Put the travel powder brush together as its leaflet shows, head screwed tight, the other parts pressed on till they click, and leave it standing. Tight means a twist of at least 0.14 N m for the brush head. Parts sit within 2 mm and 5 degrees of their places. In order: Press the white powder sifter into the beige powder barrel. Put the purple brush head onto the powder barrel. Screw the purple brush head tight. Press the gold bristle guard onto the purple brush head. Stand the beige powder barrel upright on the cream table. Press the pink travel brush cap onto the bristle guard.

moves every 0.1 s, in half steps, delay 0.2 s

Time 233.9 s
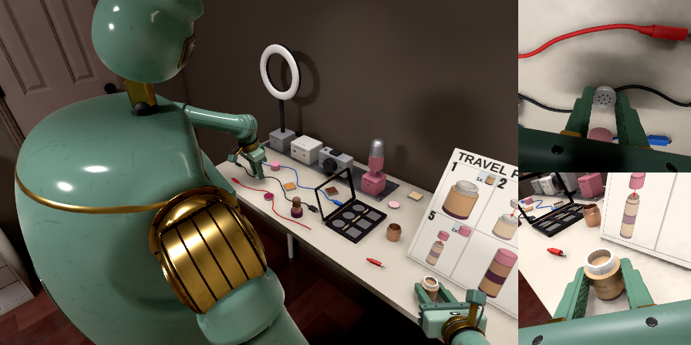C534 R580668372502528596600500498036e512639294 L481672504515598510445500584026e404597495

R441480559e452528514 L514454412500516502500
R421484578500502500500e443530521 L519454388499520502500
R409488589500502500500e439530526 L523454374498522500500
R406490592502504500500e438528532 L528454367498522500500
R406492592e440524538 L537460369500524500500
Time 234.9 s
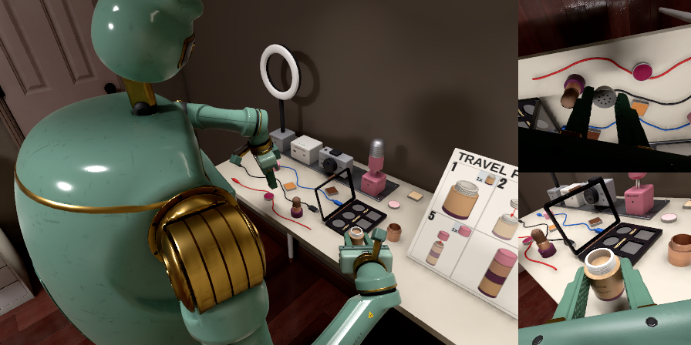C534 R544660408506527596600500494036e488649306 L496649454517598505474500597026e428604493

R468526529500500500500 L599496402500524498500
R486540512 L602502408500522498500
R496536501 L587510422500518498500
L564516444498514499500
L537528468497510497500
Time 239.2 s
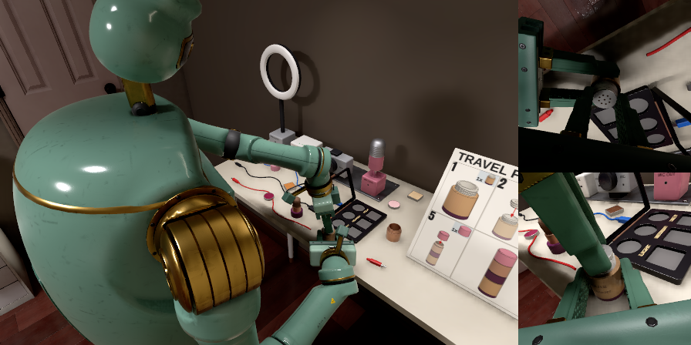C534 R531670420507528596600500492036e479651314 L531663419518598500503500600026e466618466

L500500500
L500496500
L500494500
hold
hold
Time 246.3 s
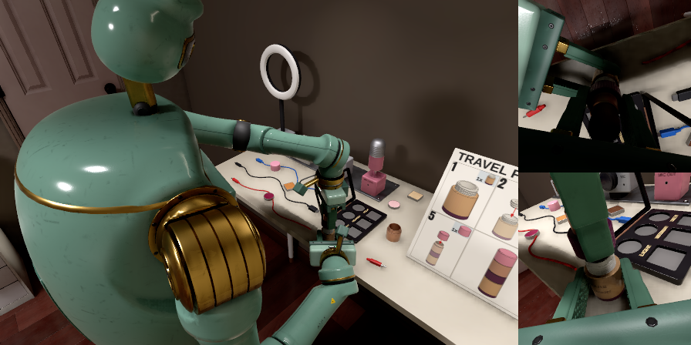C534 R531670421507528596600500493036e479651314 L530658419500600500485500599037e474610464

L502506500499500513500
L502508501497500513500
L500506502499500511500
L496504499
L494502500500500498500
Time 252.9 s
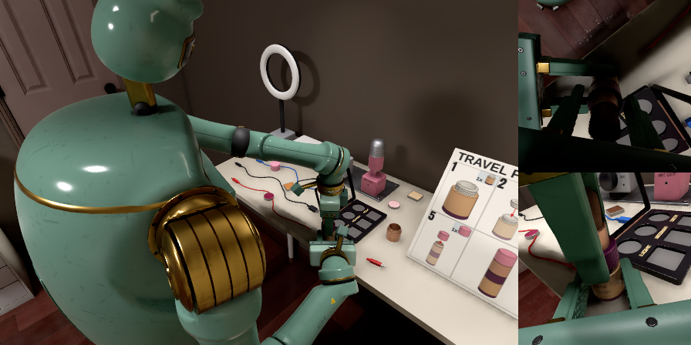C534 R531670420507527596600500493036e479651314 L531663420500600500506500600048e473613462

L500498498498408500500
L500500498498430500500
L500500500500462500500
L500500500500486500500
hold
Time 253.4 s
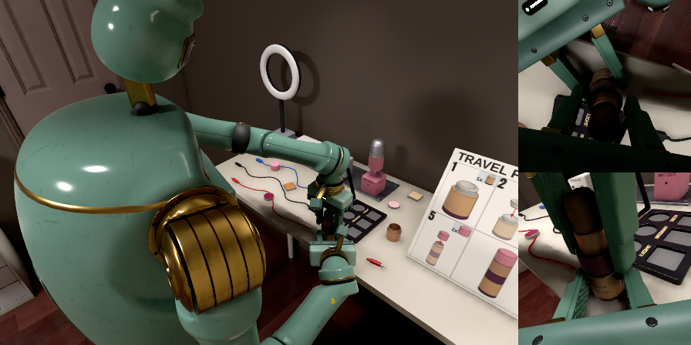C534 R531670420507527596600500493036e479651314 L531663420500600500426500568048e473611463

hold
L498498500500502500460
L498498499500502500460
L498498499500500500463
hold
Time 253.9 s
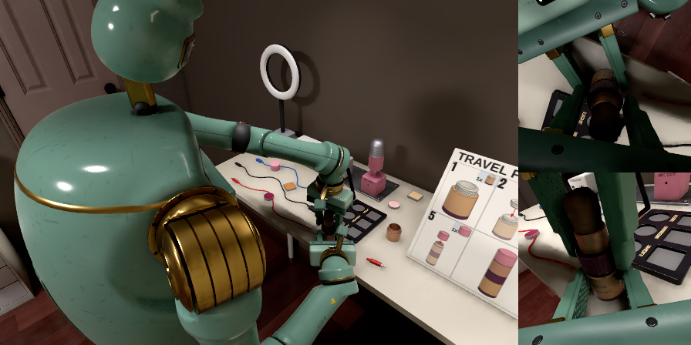C534 R531670421507527596600500493036e479651314 L531663420500600500423500563037e473611464

L500498498500504500500
L500498500500526500500
L500498500500552500500
L500498500500580500500
L500498500500602500500e496514493
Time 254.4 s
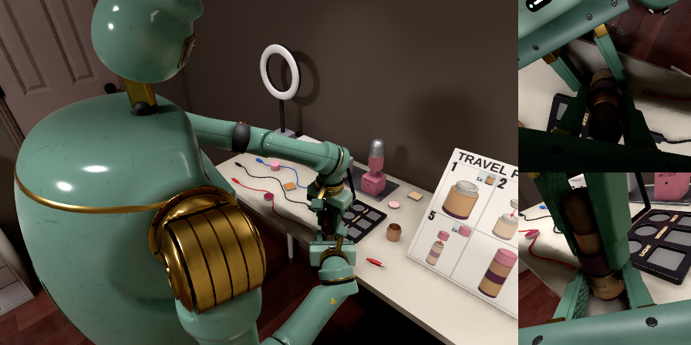C534 R531670420507527596600500493036e479651314 L531663420500600500436500577036e473611463

L498498500500612500500
L498498500500614498500
L500498500500614498500
L500498500500614500500e496512493
L500498500500614500500
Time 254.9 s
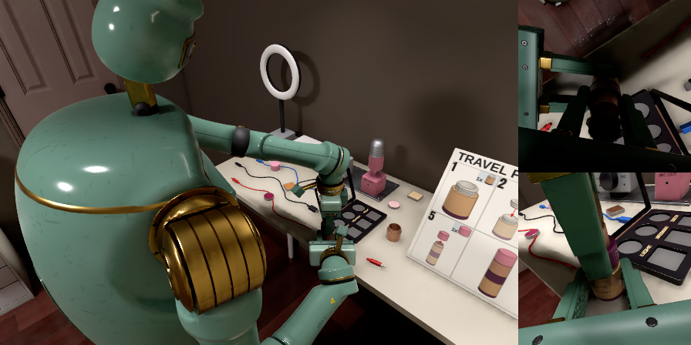C534 R531670421507528596600499493036e479651314 L530663420500600500519500598036e472614462

L500498500500614498500
L498498500500614498500
L498498500500616498500e494512493
L500498500500614498500
L500498500500614498500
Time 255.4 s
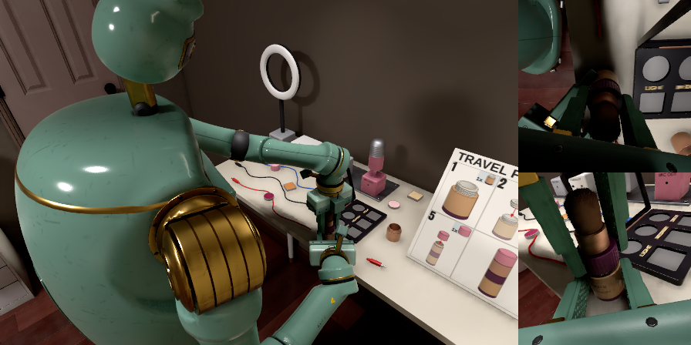C534 R531670421507528596600500493036e479651314 L530663419500600500597500522036e471617460

L500498500500614500500e496510493
L500498502500612500500
L500498500498614499500
L500498500498614499500e494512493
L500498500500614498500
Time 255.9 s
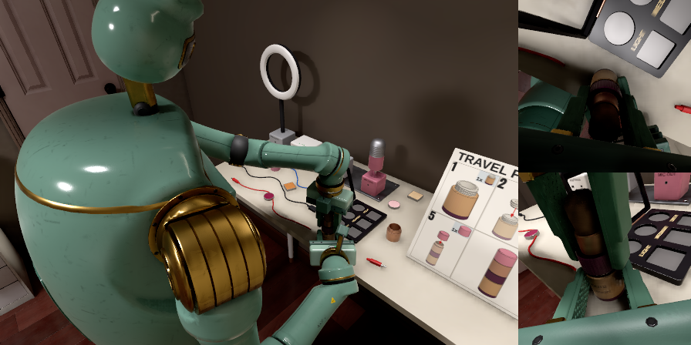C534 R531670421507528596600500493036e479651314 L530663419500600501576501435036e471619458

L500498500500614500500
L500498500498614500500e496508493
L500498500498614500500
L500498500498614499500
L500498500500612500500e498510492
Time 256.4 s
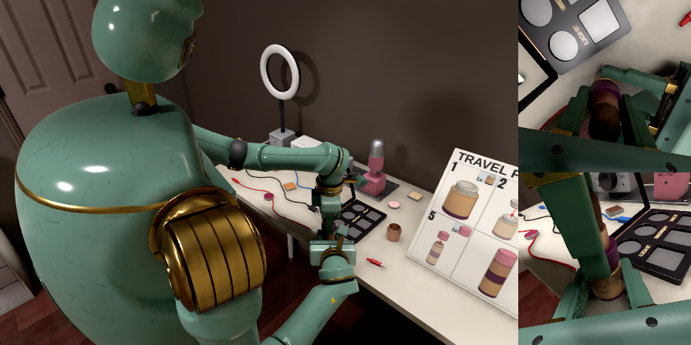C534 R531670421507528596600500493036e479651314 L530663420500600500482500402036e470621457

L500498500500594500500
L500498498500570500500
L500498498498538500500
L500498498498514500500
hold
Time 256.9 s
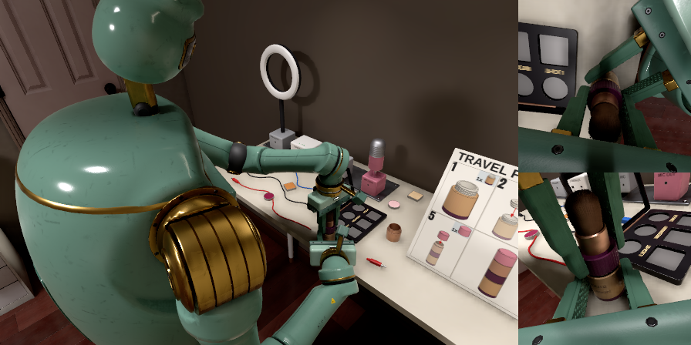C534 R531670420507528596600500493036e479651314 L530663420500600500415500448036e469623455

hold
hold
hold
L500498500500500500512
hold
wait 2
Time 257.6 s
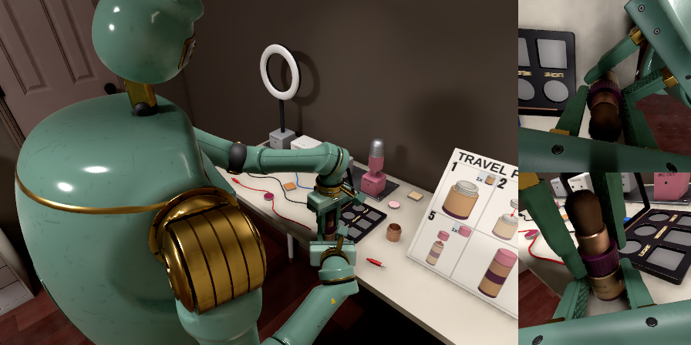C534 R531670420507527596600500493036e479651314 L531663420500600500414500449049e469623455

L498500500498486500500
L498500500500462500500
L500498500500434500500
L500498500500408500500e500496502
L500500500500392500500
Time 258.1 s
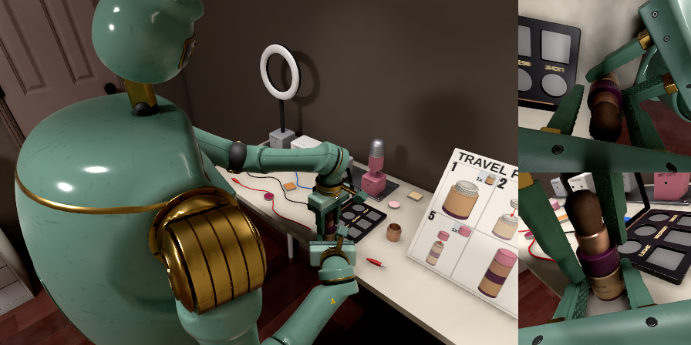C534 R531670420507527596600500493036e479651314 L530663420500600500425500434048e469623455

L500500498500388500500
L500500500500388500500
L500498500500386500500e503494505
L498500500500386500500
L500498500500388500500
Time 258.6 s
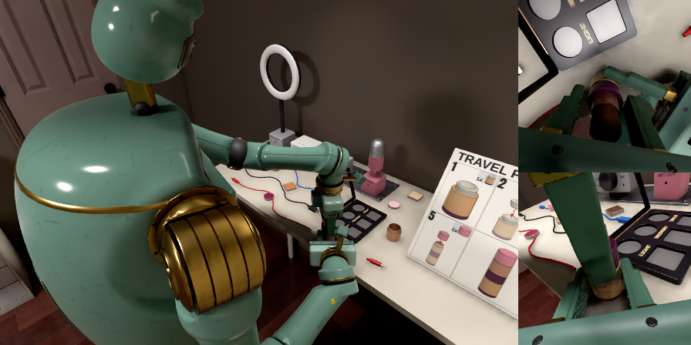C534 R531670420507527596600500493036e479651314 L531663420501600500514500401048e470621457

L500498500500386500500
L500500500498386500500e503492505
L498500500498388500500
L500498500500388502500
L500498500500388502500e505492503
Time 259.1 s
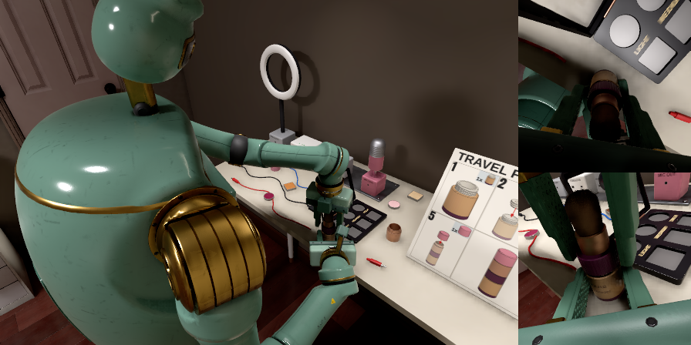C534 R531670420507527596600500493036e479651314 L530663420500600500596500472048e470619459

L500500498500386500500
L498500499500386500500
L500498500500386500500
L500498500498388500500
L498500500498388500500e501494504
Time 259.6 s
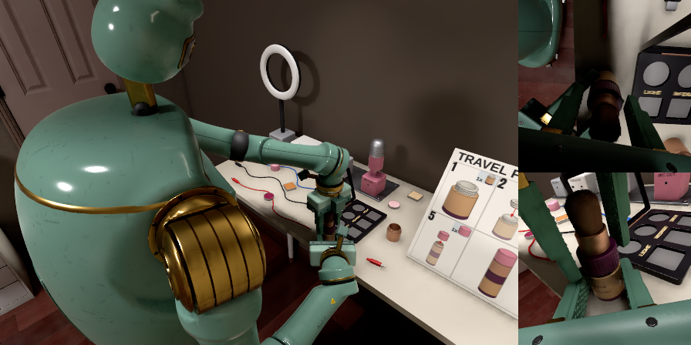C534 R531670420507527596600500493036e479651314 L530663420500600501580500560048e471616460

L500500500500388500500
L500500500500388502500
L500498500500386502500
L500498500500386500500e501494506
L500500500500400500500
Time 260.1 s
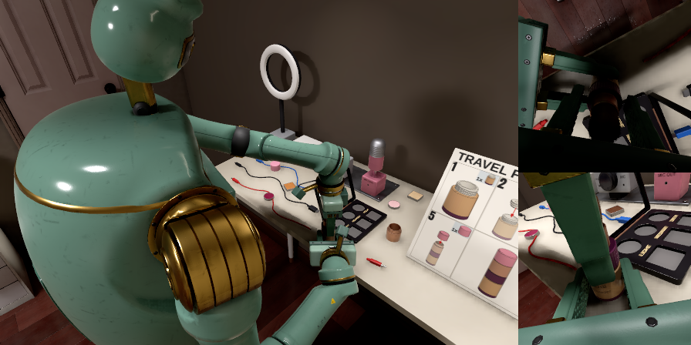C534 R531670420507527596600500493036e479651314 L530663419499600500478500598048e473613462

L498500500500418500500
L500498500500446500500
L500498498500476500500
hold
L500500500
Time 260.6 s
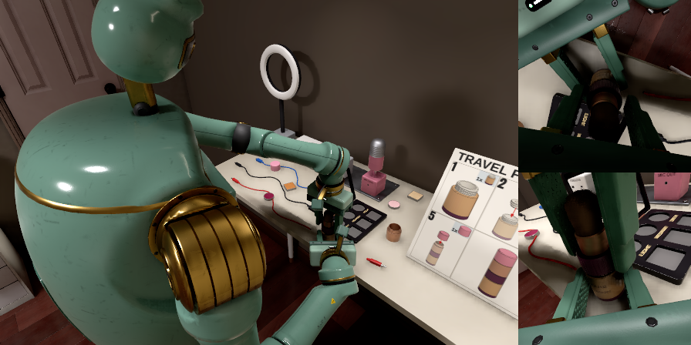C534 R531670420507527596600500493036e479651314 L531663420500600500426500567048e473611463

hold
L498500500498500500460
L498500500500500500460
L500500500500500500460
hold
L500500500500514500500
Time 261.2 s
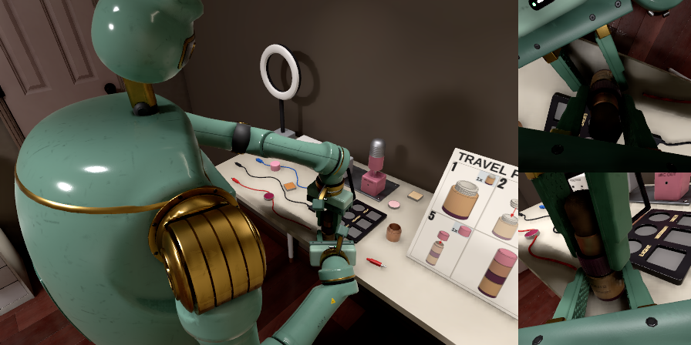C534 R531670421507528596600500493036e479651314 L530663420500600500425500567037e473611463

L500500500500538498500
L500500500500566498500
L500500500500592500500e496512493
L500500500500606500500
L500500500500612498500
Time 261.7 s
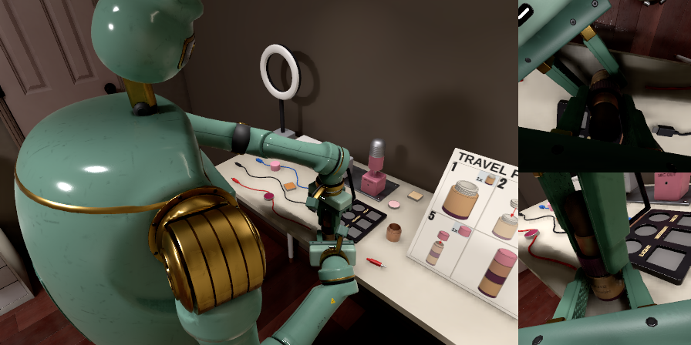C534 R531670421507528596600500493036e479651314 L530663420500600500453500588037e473613463

L500500500500614498500
L500500500500614500500e494514493
L500500500500612500500
L500500500500612498500
L500500500500614498500
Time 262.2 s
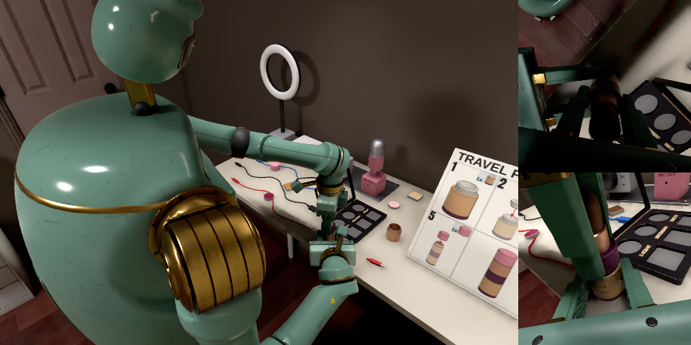C534 R531670421507528596600500493036e479651314 L530663420500600500542500591037e472615461

L500500500500614500500e494512493
L500500502500612500500
L500500502500612500500
L500500500500614498500e494512493
L500500500500614498500
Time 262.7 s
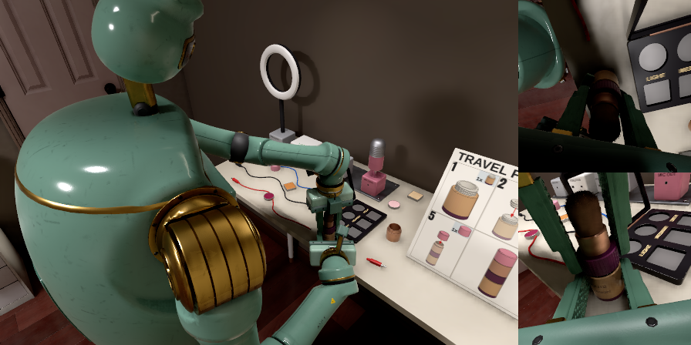C534 R531670421507528596600500493036e479651314 L530663420500600500600500500037e471618459

L500498500500612498500
L500498500500612500500e496510493
L500498500500614500500
L500498500500614498500
L500498500500614498500
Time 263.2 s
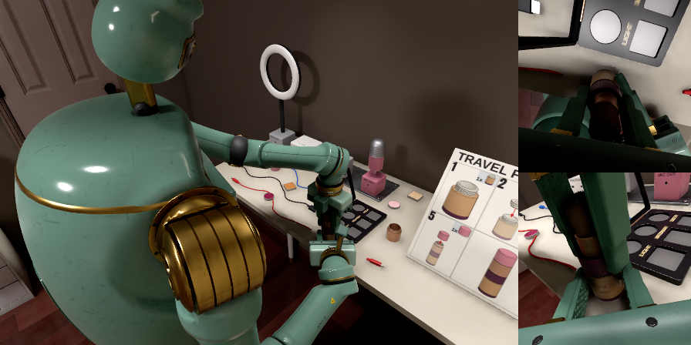C534 R531670421507528596600500493036e479651314 L530663420500600500559500419037e470620458

L500498500500612500500e496510491
L500498500500612500500
L500498500500614500500
L500498500500602500500
L500498500500582500500
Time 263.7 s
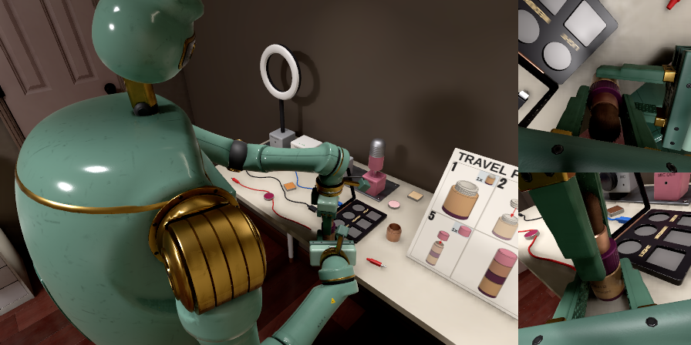C534 R531670421507527596600500493036e479651314 L530663420500600500452500413037e469622456

L500498500500554500500e497508495
L500498500500524500500
hold
hold
hold
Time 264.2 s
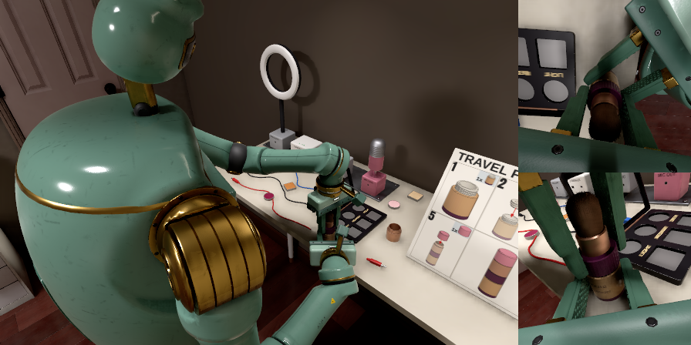C534 R531670421507527596600500493036e479651314 L531663420500600500414500449037e469623455

hold
hold
L500496500
hold
hold
L500496500500500498511
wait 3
L498500500500488502500
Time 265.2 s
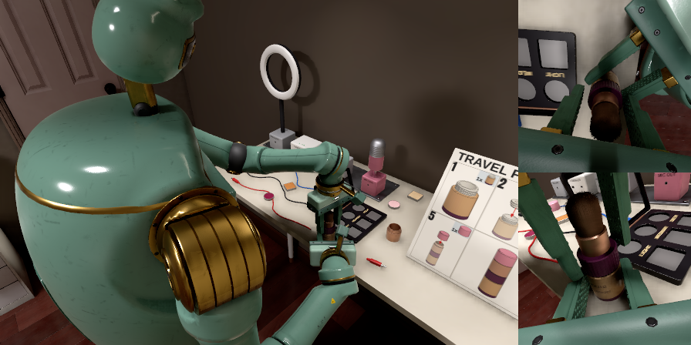C534 R531670421507527596600500493036e479651314 L531663420501600500414501449048e469623455

L498500500499464502500
L500500500500432500500
L500500500500402500500
L500500498500384500500e501494504
L500498500500380500500
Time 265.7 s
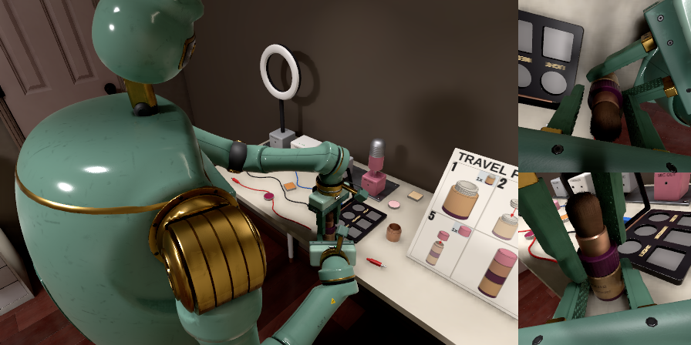C534 R531670421507527596600500493036e479651314 L531663420500600500438500422048e470622456

L500498498500378500500
L500500500500378500500e502494508
L498500500500378500500
L500498500500380500500
L500498500500378500500e503490505
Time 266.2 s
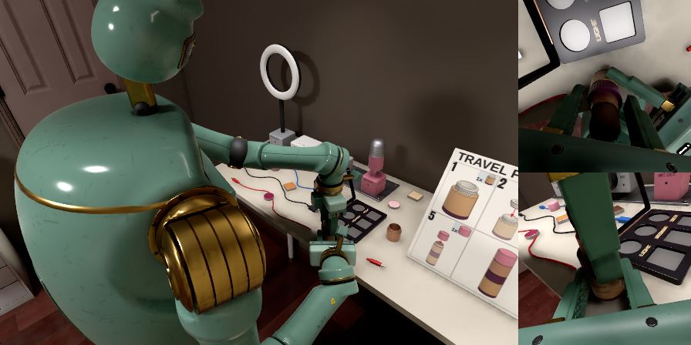C534 R531670421507527596600500493036e479651314 L531663420500600500532500405048e470620458

L500500500500378502500
L498500500499378502500
L500500500500380500500e504492507
L500498498500378500500
L500498498500380500500
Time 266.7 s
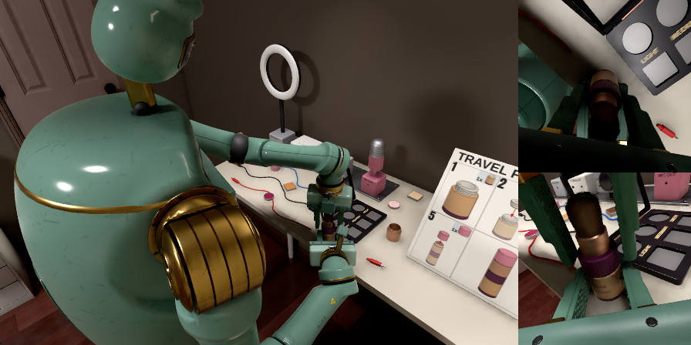C534 R531670420507527596600500493036e479651314 L530663420500600500599500486048e471618460

L500498500500380500500e501492506
L498500500498378500500
L498500500499378502500
L500500500500378502500
L500498500500378500500e503492503
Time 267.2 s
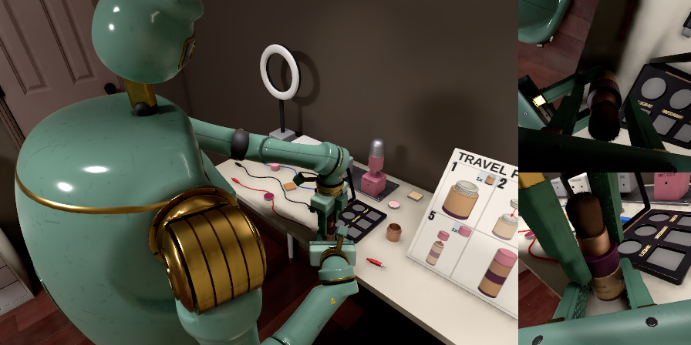C534 R531670420507527596600500493036e479651314 L530663420500600500547500588048e472615462

L500500500500378500500
L500500500500392500500
L500498500500416500500
L500498500500446500500
L500500500500476500500
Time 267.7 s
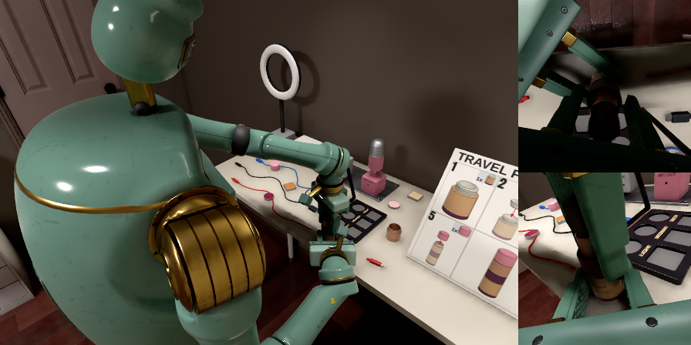C534 R531670420507527596600500493036e479651314 L531663420500600500453500588048e473612463

L500500498
hold
hold
L498498500500500500460
L498500500500500500460
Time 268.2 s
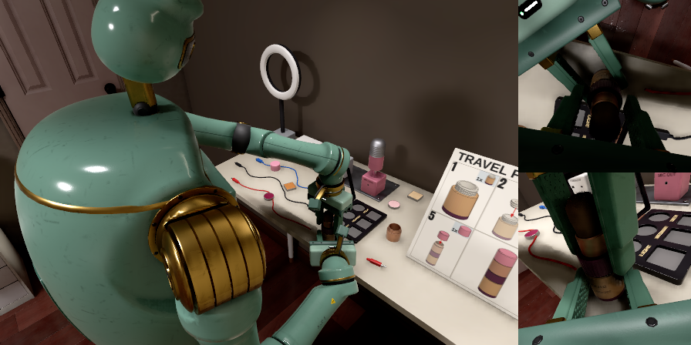C534 R531670420507527596600500493036e479651314 L531663420500600500433500574048e473611463

L500500500500500500460
L500500500500500500490
L500500500500514500490
L500500500500538500490
L500500500500568500500e495512495
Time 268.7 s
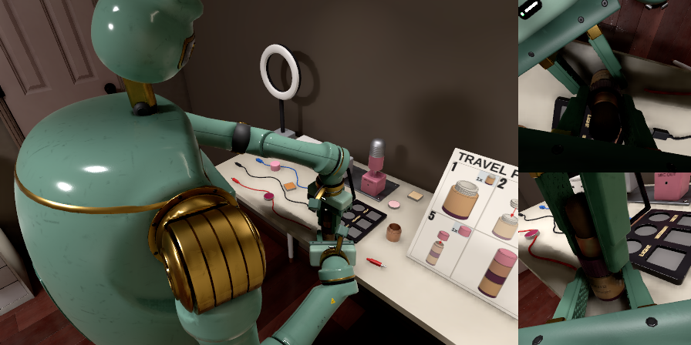C534 R531670421507527596600500493036e479651314 L530663420500600500436500577036e473611463

L500500500500596500500
L500500500500612500500
L500500500500618500500
L500500500500620500500e494514493
L500500500500620500500
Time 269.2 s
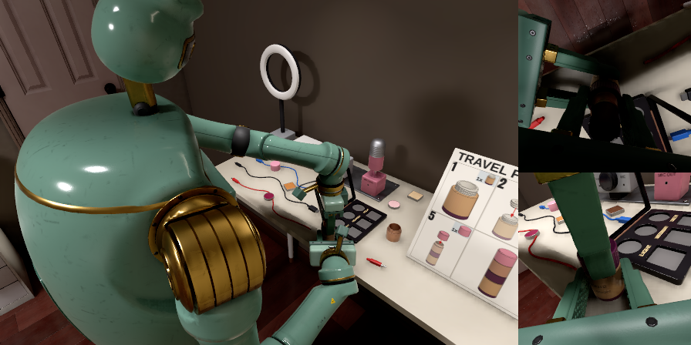C534 R531670421507527596600500493036e479651314 L530663420500600500516500599036e473614462

L500500500500620500500
L500500500500620500500e494512493
L500500500500620498500
L500500500500620498500
L500500500500620500500e496512493
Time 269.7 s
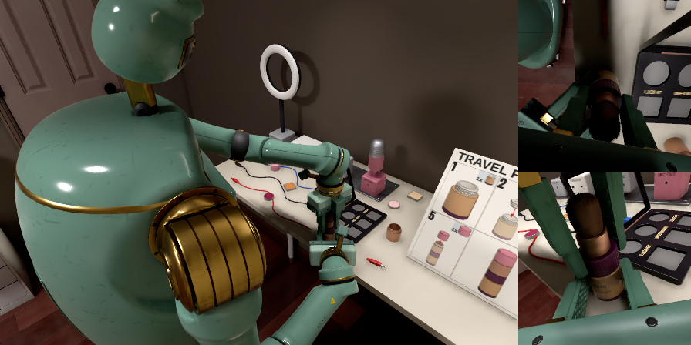C534 R531670421507527596600500493036e479651314 L530663420500600500591500541036e472616460

L500500500500618500500
L500500500500618500500
L500500500500620498500
L500500500500620498500e494512491
L500500500500620500500
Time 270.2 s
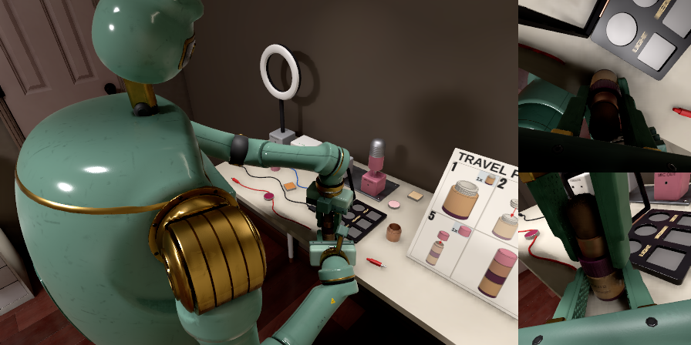C534 R531670421507527596600500493036e479651314 L530663420500600500578500438036e471619459

L500500500500610500500
L500500500500596500500e496510493
L500500500500578498500
L500500500500562500500
L500500500500546500500
